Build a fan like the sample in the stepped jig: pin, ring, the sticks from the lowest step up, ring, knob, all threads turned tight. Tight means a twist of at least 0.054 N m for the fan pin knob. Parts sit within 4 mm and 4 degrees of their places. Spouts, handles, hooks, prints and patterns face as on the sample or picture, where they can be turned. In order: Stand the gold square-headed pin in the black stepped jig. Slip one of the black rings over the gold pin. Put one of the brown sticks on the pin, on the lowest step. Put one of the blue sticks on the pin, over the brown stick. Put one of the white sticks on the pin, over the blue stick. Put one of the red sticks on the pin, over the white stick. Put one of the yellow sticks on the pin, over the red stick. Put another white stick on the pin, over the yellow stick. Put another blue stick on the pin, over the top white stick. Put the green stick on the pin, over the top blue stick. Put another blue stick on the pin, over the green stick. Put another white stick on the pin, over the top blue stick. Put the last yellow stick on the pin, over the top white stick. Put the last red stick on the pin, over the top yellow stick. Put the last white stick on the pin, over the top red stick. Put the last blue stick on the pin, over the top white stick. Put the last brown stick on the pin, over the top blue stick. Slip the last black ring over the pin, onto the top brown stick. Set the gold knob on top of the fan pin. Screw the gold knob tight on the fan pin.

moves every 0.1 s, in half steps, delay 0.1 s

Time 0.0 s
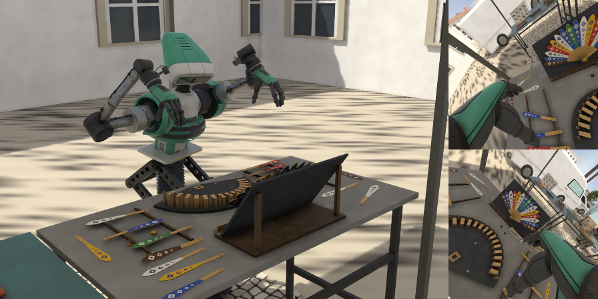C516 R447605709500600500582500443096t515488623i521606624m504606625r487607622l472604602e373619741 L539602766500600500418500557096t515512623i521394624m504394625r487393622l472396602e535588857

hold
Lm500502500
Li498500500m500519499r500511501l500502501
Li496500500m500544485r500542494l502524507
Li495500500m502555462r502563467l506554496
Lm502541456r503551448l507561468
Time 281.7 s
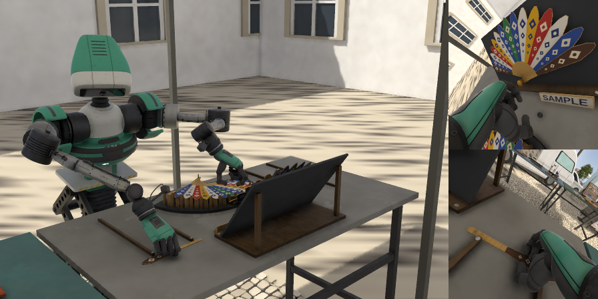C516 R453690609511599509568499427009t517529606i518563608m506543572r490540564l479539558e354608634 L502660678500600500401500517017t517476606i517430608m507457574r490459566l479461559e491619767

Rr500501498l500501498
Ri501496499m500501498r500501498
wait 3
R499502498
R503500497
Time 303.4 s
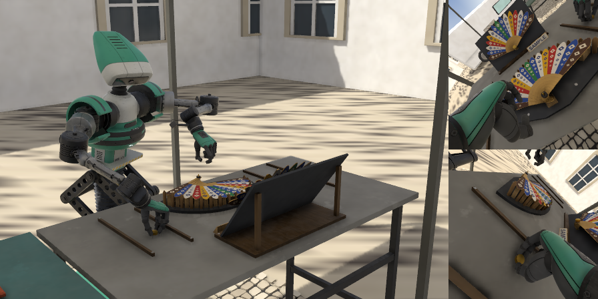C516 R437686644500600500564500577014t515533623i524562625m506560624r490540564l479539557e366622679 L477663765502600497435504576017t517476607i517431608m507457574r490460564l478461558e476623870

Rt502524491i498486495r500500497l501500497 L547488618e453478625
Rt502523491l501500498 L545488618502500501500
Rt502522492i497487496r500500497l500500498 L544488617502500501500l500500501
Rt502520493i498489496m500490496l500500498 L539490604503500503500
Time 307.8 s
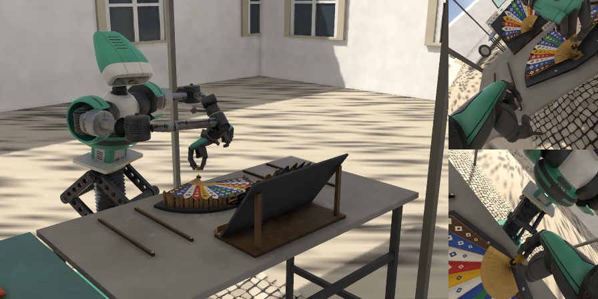C516 R470663745500600500413500550014t515532623i523562626m506560625r490543556l478542551e417612707 L492660804500600500435500576017t517476607i517431608m507457574r490460566l479461560e454617906

R500502500t501513496i499492497m500494497
R499510498t501512496
R499516498499500498500m501495498
R501518498497500497500t501512497i499493498
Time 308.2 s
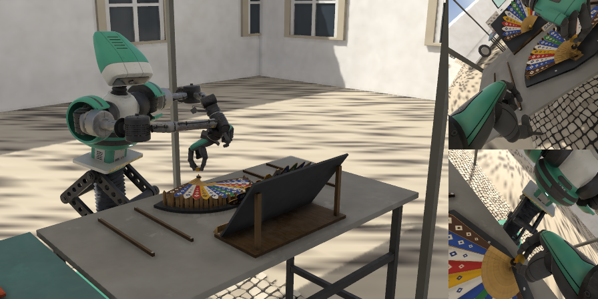C516 R470664745501600500413501550014t515532624i524561625m506560624r490543556l478542551e417613707 L492660804500600500435500576017t517476607i517431608m507457574r490460566l479461560e454617906

R499514498t502515496i498492498m500494498
R498508501t502516495m500493497
R499506502t502515495
R499504504t501512496i499492497m500494497
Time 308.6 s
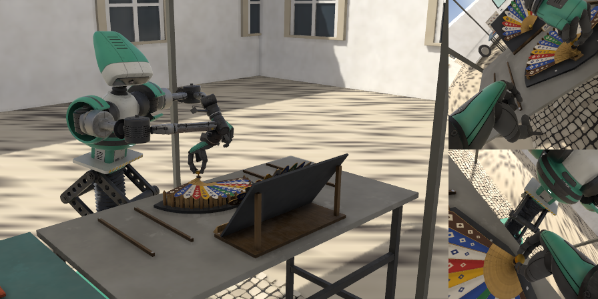C516 R470667745502600499413502550014t515532624i524562626m506561625r490543556l478542551e417614707 L492660804500600500435500576017t517476607i517431608m507457574r490460566l479461560e454617906

R499504502t501510497i499493498m500495498
R500504500t501509497i499494498m500496498
R499504498t501510497
R500504500
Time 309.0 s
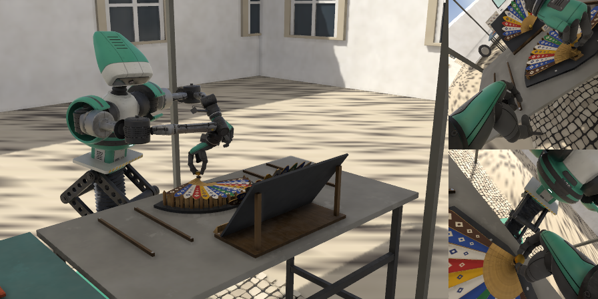C516 R470668745502600499413502550015t515531624i524561625m506561625r490543556l478542551e417615707 L492660804500600500435500576017t517476607i517431608m507457574r490460566l479461560e454617906

Rt502513497i498493498m500494498
Rt502514495i498492497
Rt502515495m499493497
Rt502513496m499494497
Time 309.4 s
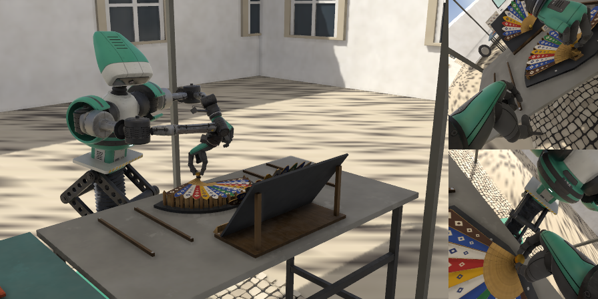C516 R470668745502600499413502550014t515532623i524562625m506561625r490543556l478542551e417615707 L492660804500600500435500576017t517476607i517431608m507457574r490460566l479461560e454617906

hold
Rt502516495i498491497m500493497
Rt502517494i498490497m500492497
Rt502518494
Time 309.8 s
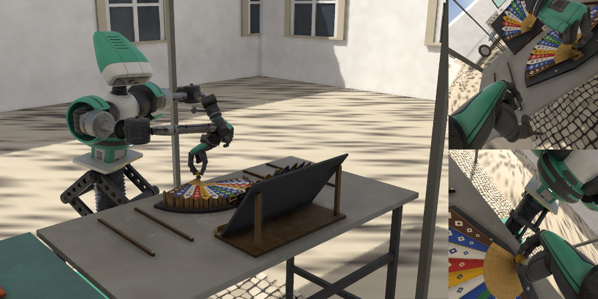C516 R470668745502600499413502550014t515532624i523562625m506560624r490543556l478542551e417615707 L492660804500600500435500576017t517476607i517431608m507457574r490460566l479461560e454617906

hold
R500500500500508500500
R500500500501522502500t501516495
R498500499502542501500
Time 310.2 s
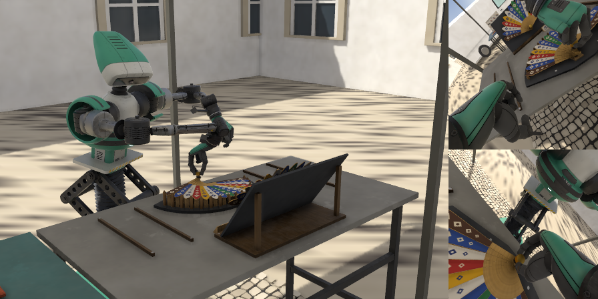C516 R470668745501600499417502555014t515532624i523562625m506560625r490543556l478542551e416615706 L492660804500600500435500576017t517476607i517431608m507457574r490460566l479461560e454617906

R498498499502562499500t501515495i499491497m500493497e468502459
R498498499500574500500t501514495m500494497
R498498499501578502500t501513496i499492497
R500500500502580501500e445500451
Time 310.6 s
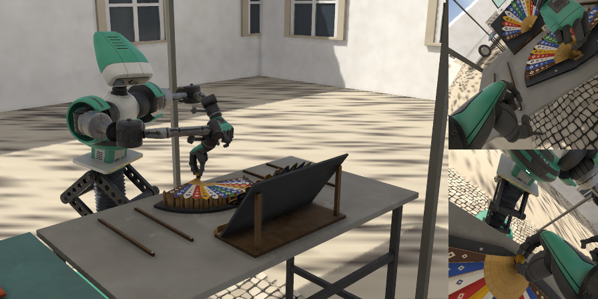C516 R470668745500600498452501588014t514532623i524561625m506560624r490543556l478542551e408616697 L492660804500600500435500576017t517476607i517431608m507457574r490460566l479461560e454617906

R498500501502580499500t502514496
R498500499502578499500t502516495i498491497m500493497
R498500499502578499500t502517494e435490458
R498500501502578499500m500492497
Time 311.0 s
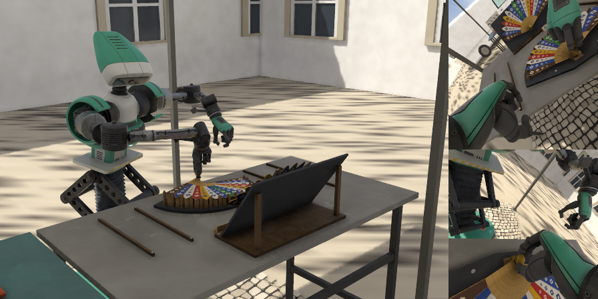C516 R470669745500600500506500600014t514532624i524561625m506560624r490543556l478542551e396615688 L492660804500600500435500576017t517476607i517431608m507457574r490460566l479461560e454617906

R498498501500578500500
R496498501500578500500t503517494
R498498501500578500500e455468481
R498500501500578500500
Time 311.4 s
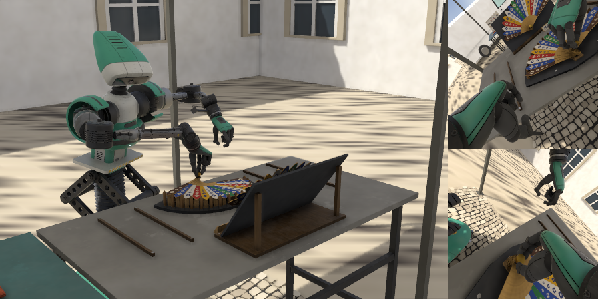C516 R470669745500600500558500582014t514532623i524561625m506560624r490543556l478542551e386610683 L492660804500600500435500576017t517476607i517431608m507457574r490460566l479461560e454617906

R498500501500578500500
R496500501500580500500
R497500503499580502500t503516495m500493497
R496500501499580502500e512478507
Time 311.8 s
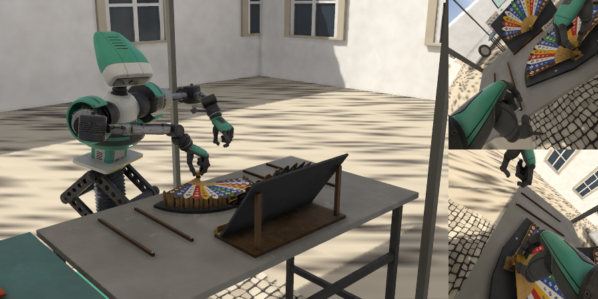C516 R469669745500600500592500539014t515532623i524561625m506560624r490543556l478542551e382604683 L492660804500600500435500576017t517476607i517431608m507457574r490460566l479461560e454617906

R498500501498578501500
R500502500498580501500t502515495
R500502500498580501500m500494498e550492524
R500502500499580502500i498492498
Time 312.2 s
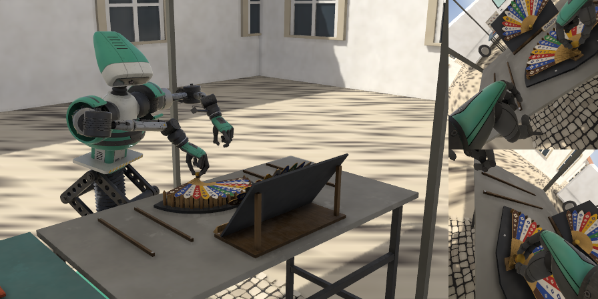C516 R470669745501600500599499484014t515532624i524561625m506560624r490543556l478542551e389602686 L492660804500600500435500576017t517476607i517431608m507457574r490460566l479461560e454617906

R500502500499580502500
R500502500499580502500i498491497e568492546
R500502500499580502500
R500502500499580502500t502514496
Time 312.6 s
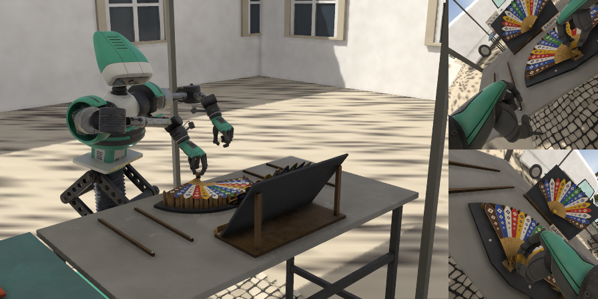C516 R470668745501600501575499434014t515532624i523562625m506560624r490543556l478542551e401601694 L492660804500600500435500576017t517476607i517431608m507457574r490460566l479461560e454617906

R498500501499580502500
R498500501499580502500e556506553
R499502502499580504500e551486559
R500502500499572502500e540468557
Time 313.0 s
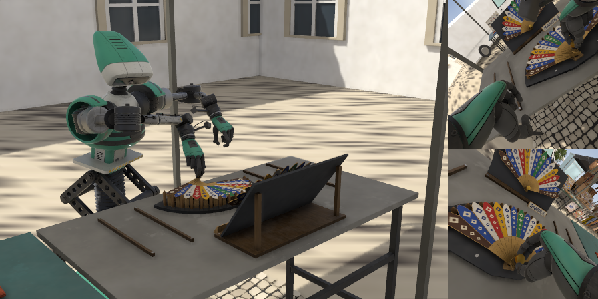C516 R470669745501600500529500404014t515532624i523561625m506560624r490543556l478542551e412601704 L492660804500600500435500576017t517476607i517431608m507457574r490460566l479461560e454617906

R500500500499556502500t502514496i499493498m500495498e527468545
R498500501501536502500
R498500501501516502500e509490516
R500500500500504500500t502513496
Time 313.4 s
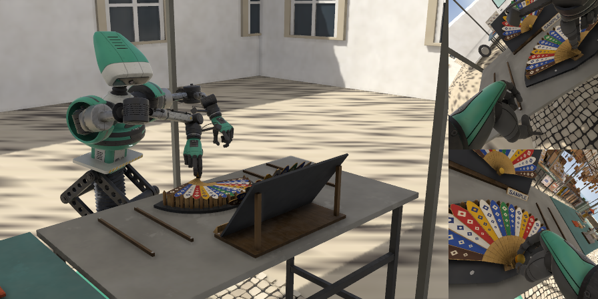C516 R470669746500600500501500400014t515532624i524561625m506560624r490543556l478542551e416597710 L492660804500600500435500576017t517476607i517431608m507457574r490460566l479461560e454617906

Rt502512496
hold
Rt501506498i499496499m500498499
Rt499500500i500499500m500500501
R500498500t500499500i500501500m500501500e499488504
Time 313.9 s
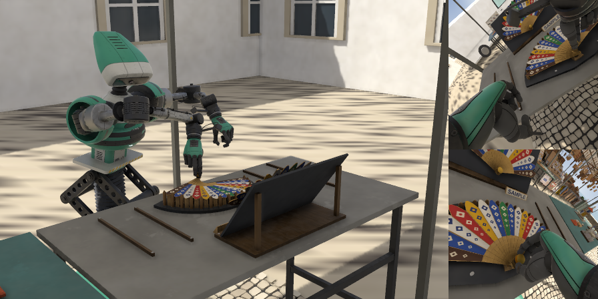C516 R470669746500600500501500400015t515531624i524562625m506560625r490543556l478542551e416596711 L492660804500600500435500576017t517476607i517431608m507457574r490460566l479461560e454617906

Rt500499500i500502500m500502500
Rt500498500i500502500m500502500
Rt500498500i500503500m500503500
Rt500494500i500507500m500509500r500499504l500499503
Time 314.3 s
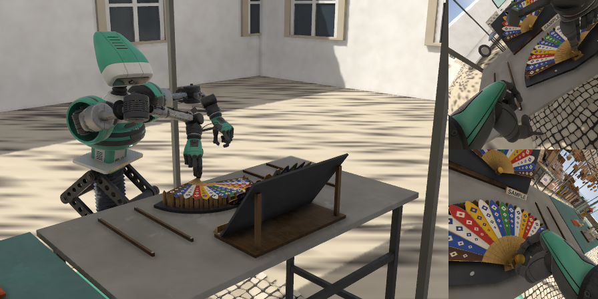C516 R470668746500600500501500400020t515529624i524564626m506563625r490543556l478542551e416595711 L492660804500600500435500576017t517476607i517431608m507457574r490460566l479461560e454617906

Rm500508500
Rm501505500r500498507l501498506
Rl501499503
Rr500501503l500500503
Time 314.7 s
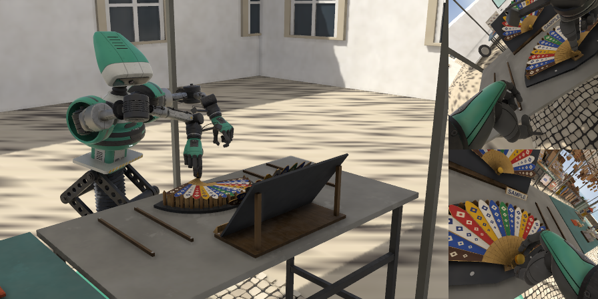C516 R470668746500600500501500400032t515524624i524571626m506570625r490541563l478540556e416595711 L492660804500600500435500576017t517476607i517431608m507457574r490460566l479461560e454617906

Rr500500502l500500502
Rr500500502
hold
Rl501500501
Rr500499501
hold
Rl500499501
R498500501500496500500
R500498500500476500500
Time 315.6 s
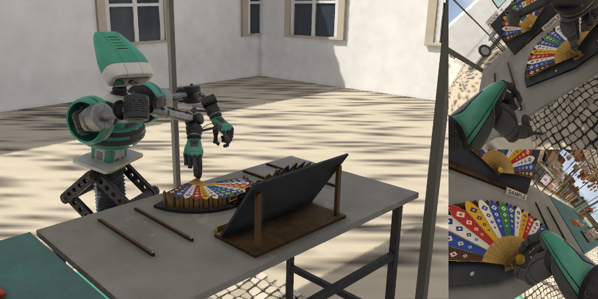C516 R470668746500600500501500400032t515523624i524571626m507570625r490540566l479539559e416595711 L492660804500600500435500576017t517476607i517431608m507457574r490460566l479461560e454617906

R500498500500452500500
R500498500500426500500
R498498501502406499500e449484450
R500498500502394499500
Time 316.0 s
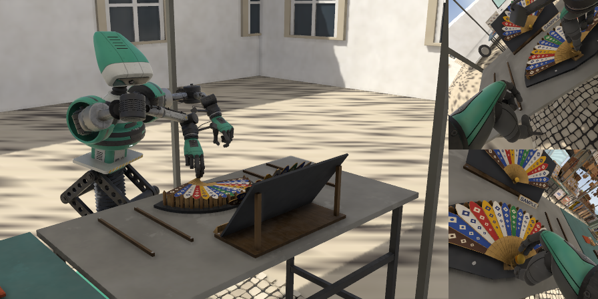C516 R470668746500600500539500408032t515523624i524571626m507570625r490540566l478539560e409592704 L492660804500600500435500576017t517476607i517431608m507457574r490460566l479461560e454617906

R498498501502392499500e424490436
R498498501502392499500
R499496502502394499500
R499498502502394499500e424516448
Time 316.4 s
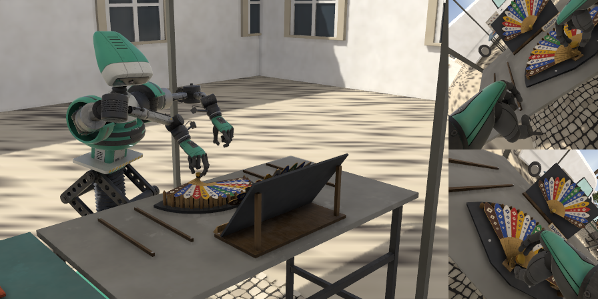C516 R470668746499600500592500461032t515523624i524571626m507570625r490540566l478539560e394592691 L492660804500600499435500576017t517476607i517431608m507457574r490460566l479461560e454617906

R498500501502396499500
R498498499503406497500e452508476
R499496498503418497500
R502496499503426497500
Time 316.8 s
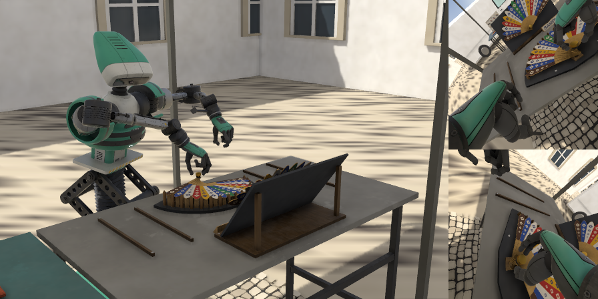C516 R469668746500600499596500529032t515523624i524571626m507570625r490540566l478539560e384594686 L492660804500600500435500576017t517476607i517431608m507457574r490460566l479461560e454617906

R502500499502428499500e499544488
R501500498502428499500
R501500496500422500500
R501498498500410500500
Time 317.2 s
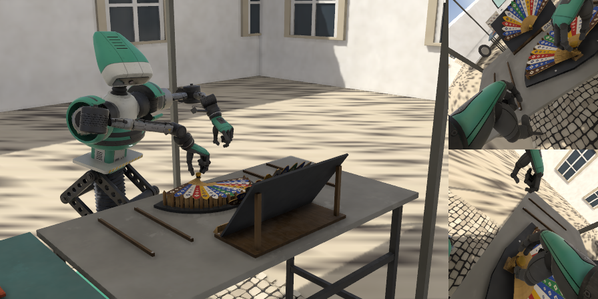C516 R469668746500600500569500572032t515523624i524571626m507570625r490540566l478539560e385603684 L492660804500600500435500576017t517476607i517431608m507457574r490460566l479461560e454617906

R500498500500400500500e555542520
R500500500502394499500
R500500500501392498500e574522542
R499500498500392500500
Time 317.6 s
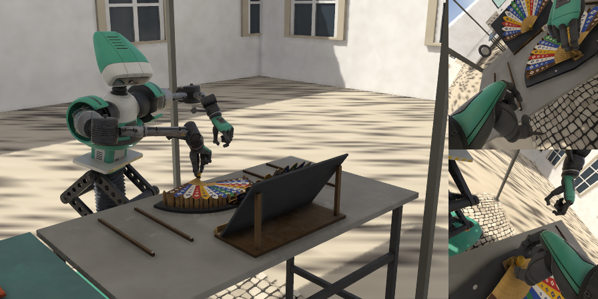C516 R469668745500600500506500600032t515523624i524571626m507570625r490540566l478539560e398611690 L492660804500600500435500576017t517476607i517431608m507457574r490460566l479461560e454617906

R501500498500392500500e579504563
R501500498498392501500
R501500498498398499500
R502500499498418499500
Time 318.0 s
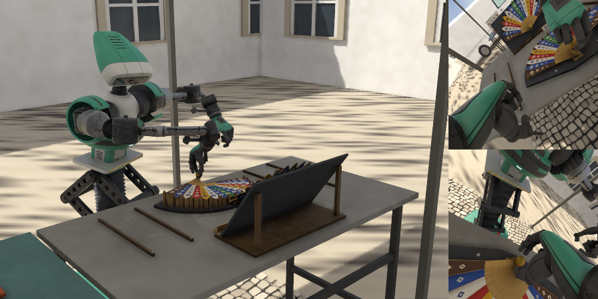C516 R469668745500600501435499576032t515523624i524571626m507570625r490540566l478539560e413613702 L492660804500600500435500576017t517476607i517431608m507457574r490460566l479461560e454617906

R501502498498442501500e531494539
R499500498498470501500
hold
hold
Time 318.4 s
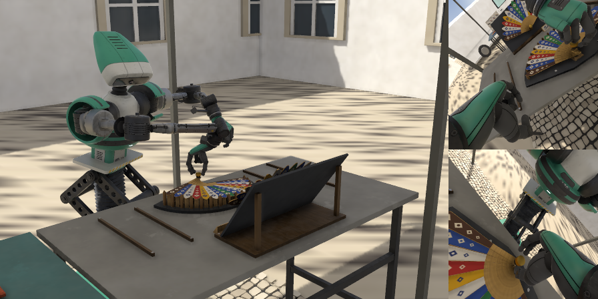C516 R469668745500600501413499549032t515523624i524571626m507570625r490540566l478539560e417612707 L492660804500600500435500576017t517476607i517431608m507457574r490460566l479461560e454617906

hold
hold
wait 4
R500500500t500504501i500494500m500496501
R500502500t500509501
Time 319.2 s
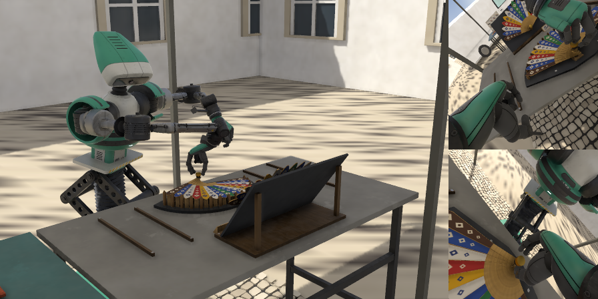C516 R469668745500600500413500550031t515524624i524570626m507570625r490540566l478539560e417612707 L492660804500600500435500576017t517476607i517431608m507457574r490460566l479461560e454617906

Rt500504500i500494500m500495500
Rt500506500i500495500m500494500
Rt501507498i499496499m500495498l501500499
Rt502516495i498492498m499492497r500500497l501501498
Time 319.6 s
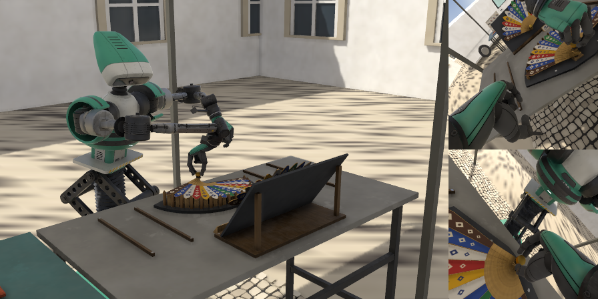C516 R470668745500600500413500550018t515530625i524562625m507564626r490540566l478539560e417612707 L492660804500600500435500576017t517476607i517431608m507457574r490460566l479461560e454617906

Rt503525490i498489496m499488494l501500497
R500498500500502500500t502522491r500500497l501500497
R500498500500516500500t501514495i499492497m500490496r500500497l501500498
R501498502500532500500t500513496i499493498r500500497l501500498
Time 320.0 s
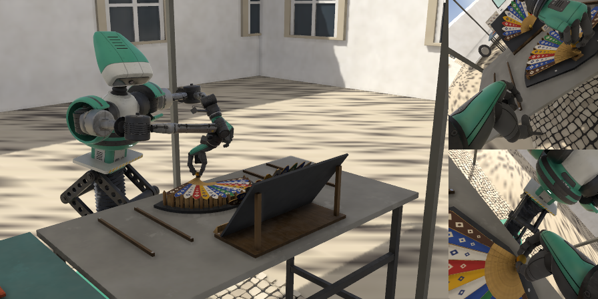C516 R470668745500600500415500553014t515534623i524561625m506564625r490540562l479539556e417612707 L492660804500600500435500576017t517476607i517431608m507457574r490460566l479461560e454617906

R499500502500552500500r500500497l500500498
R498500501500568500500i499494498m500492497r500500497l500500498e461498455
R498500501500578500500t501513496i499495498l500500498
R498498501500580500500i499496499r500501497l500501498
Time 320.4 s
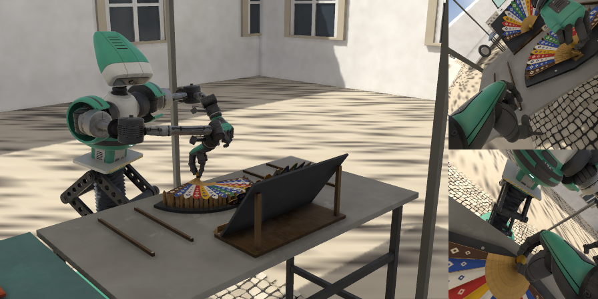C516 R470669745500600499446500584014t514532624i524560624m507563625r490540559l479539553e409612699 L492660804500600500435500576017t517476607i517431608m507457574r490460566l479461560e454617906

R498498501500578500500t502514496i499495499e441494450
R498498501499578498500t502516495m499491496l500501499
R499498502501578498500i499494498r500501499l500501499
R499498502502578499500t502514496e441484464
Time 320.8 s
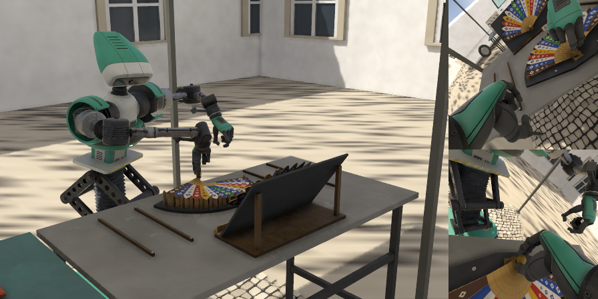C516 R469669745500600499499501600014t514533624i524560625m506563625r490541557l478541552e397611689 L492660804500600500435500576017t517476607i517431608m507457574r490460566l479461560e454617906

R499498502500578500500t502513496i499495498m500492497r500502499l500501499
R501498502500578500500t502511497i499497499m500493498
R501500502500580500500t502509497i499498499m500494498e456468483
R500500500500580500500t502511497i499497499
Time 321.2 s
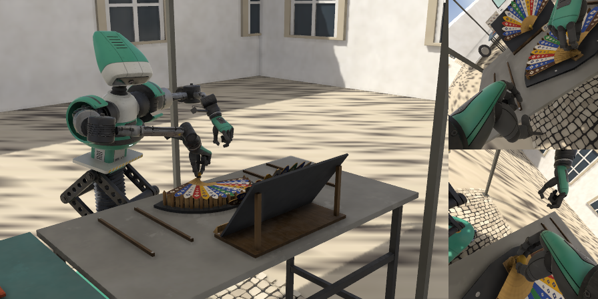C516 R470669745500600499552501585015t515532624i523560625m506563625r490542556l478542551e387606685 L492660804500600500435500576017t517476607i517431608m507457574r490460566l479461560e454617906

R498500501500578500500t502512497i499495499m500493497
R499500502500576500500t502515495i499493498m499491496
R499500502501576502500
R501500502501576502500t501514496i499495498m500492497e508484506
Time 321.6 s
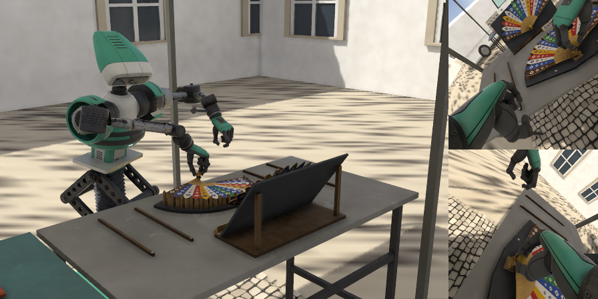C516 R469669746500600500589501546014t515533624i523560625m506563625r490542556l478542551e384597685 L492660804500600500435500576017t517476607i517431608m507457574r490460566l479461560e454617906

R502500499500578500500t501513496
R502500499498580499500
R502500499498580501500e544490523
R502500499498580501500
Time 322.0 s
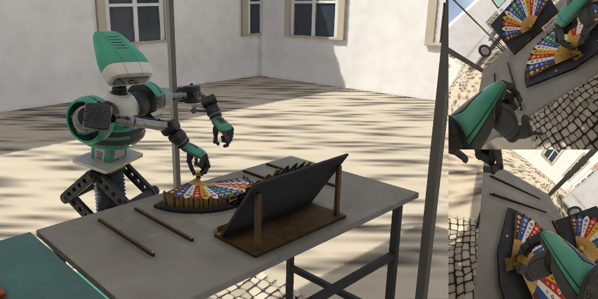C516 R470669746500600500600500493014t515532624i523560625m507563625r490542556l478542551e389596687 L492660804500600500435500576017t517476607i517431608m507457574r490460566l479461560e454617906

R502500499498580501500e558486536
R501500498498580501500
R501500498499580502500
R500500500501580502500e561498548
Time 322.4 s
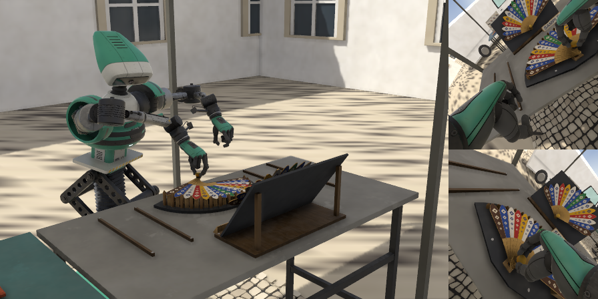C516 R470669746500600500581500441014t515532624i523560624m507563625r490542556l478542551e401595695 L492660804500600500435500576017t517476607i517431608m507457574r490460566l479461560e454617906

R500500500500580500500
R501500498498580501500e555492556
R501500498499578502500
R499500498499576502500
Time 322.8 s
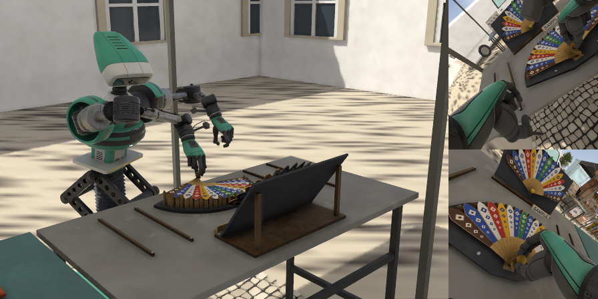C516 R470669745500600500536500407014t515532624i523560624m507563625r490542556l478542551e411594705 L492660804500600500435500576017t517476607i517431608m507457574r490460566l479461560e455617906

R500500500500564500500e532514535
R500500500500548500500
R500500500500528500500t501511496i500497499m499493497
hold
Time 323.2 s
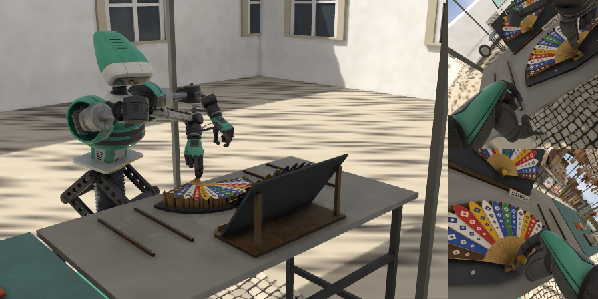C516 R470669745500600500501500400014t514533624i523560624m507563625r490542556l478542551e416596710 L492660804500600500435500576017t517476607i517431608m507457574r490460566l479461560e454617906

Rt501509498i500498500m499494498
Rt501511497i499496499m500493497
Rt501510497m500494498
R499498498t500504499i500499499m500498499
Rt500499500i500501500m500501500
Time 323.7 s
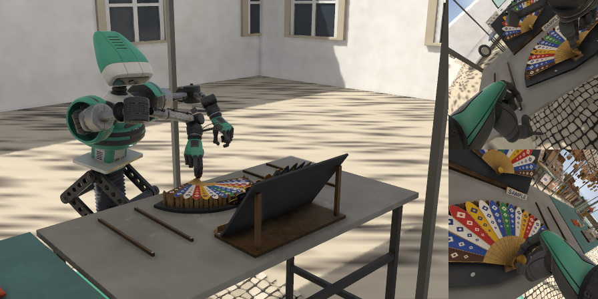C516 R470669745500600500500500400015t514532624i523560625m506563625r490542556l478542551e416597710 L492660804500600500435500576017t517476607i517431608m507457574r490460566l479461560e454617906

Rt500499500m500501500
R500498500t500498500i500502500m500502500
Rt500498500i500503500m500502500
R500498500500498500500t500495500i500506500m500505500r500500501l500500501
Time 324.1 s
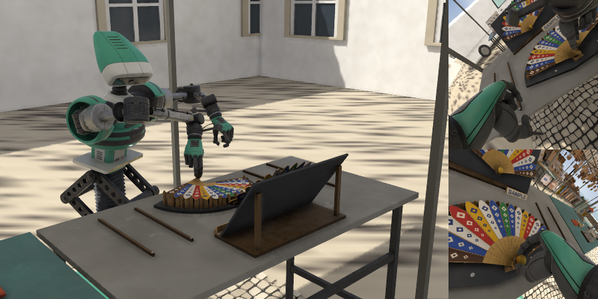C516 R470668745500600500501500400020t514530624i524563625m506566625r490542556l478542551e416596710 L492660804500600500435500576017t517476607i517431608m507457574r490460566l479461560e454617906

R500498500500480500500t500494500i500507501m500505500r500500503l500499504
R498498501500458500500t501495500r500499503l500499503
R498498501500430500500i500503500r500498507l501498505e466478466
R499500502500408500500l500500503
